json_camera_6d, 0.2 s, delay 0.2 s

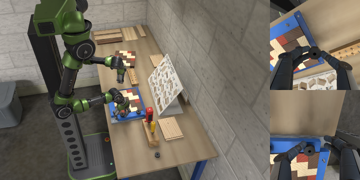R -96 189 1635, -15 76 64, -90 17 -40, 46, tips 0 -32 145, 12 32 146, -12 32 146. L -105 -78 1821, 1 72 69, 29 -66 69, 25, tips 0 22 145, 12 -21 146, -12 -20 146. Base. Camera 1345, 0 -72 -69
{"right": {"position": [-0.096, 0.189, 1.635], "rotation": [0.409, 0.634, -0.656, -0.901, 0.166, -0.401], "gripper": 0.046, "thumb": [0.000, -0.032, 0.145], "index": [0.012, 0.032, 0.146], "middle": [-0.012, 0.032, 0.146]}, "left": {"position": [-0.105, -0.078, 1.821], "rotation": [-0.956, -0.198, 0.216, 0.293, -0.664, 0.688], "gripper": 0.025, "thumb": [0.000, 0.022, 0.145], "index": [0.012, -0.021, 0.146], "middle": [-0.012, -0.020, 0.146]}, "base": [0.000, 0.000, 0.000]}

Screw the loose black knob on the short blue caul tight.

{"right": {"position": [-0.090, 0.174, 1.661], "rotation": [0.549, 0.581, -0.600, -0.836, 0.373, -0.403], "gripper": 0.032, "thumb": [0.000, -0.024, 0.145], "index": [0.012, 0.023, 0.146], "middle": [-0.012, 0.022, 0.146]}, "left": {"position": [-0.104, -0.077, 1.820], "rotation": [-0.956, -0.199, 0.215, 0.293, -0.664, 0.688], "gripper": 0.010, "thumb": [0.000, 0.007, 0.140], "index": [0.012, -0.008, 0.141], "middle": [-0.012, -0.008, 0.141]}, "base": [0.000, 0.000, 0.000]}
